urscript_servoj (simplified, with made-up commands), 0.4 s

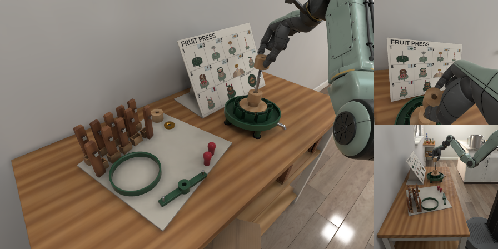R joints 49 28 100 22 -91 5, 580 -392 263, 22 26 -94, 77 -63 1, 26, tips 20 25 148, 20 86 150, 8 54 75, -13 52 68. Torso joints 696. Base. Camera 231 245 518, 60 -51 -61, -66 -75 -1
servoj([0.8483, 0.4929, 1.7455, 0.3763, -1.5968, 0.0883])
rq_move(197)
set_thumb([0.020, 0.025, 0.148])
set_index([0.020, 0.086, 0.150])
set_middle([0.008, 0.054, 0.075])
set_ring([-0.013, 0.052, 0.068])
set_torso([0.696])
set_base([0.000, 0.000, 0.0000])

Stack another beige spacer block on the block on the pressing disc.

servoj([0.8485, 0.4661, 1.7191, 0.3763, -1.5475, 0.0689])
rq_move(230)
set_thumb([0.021, 0.043, 0.144])
set_index([0.023, 0.067, 0.146])
set_base([0.000, 0.000, 0.0004])
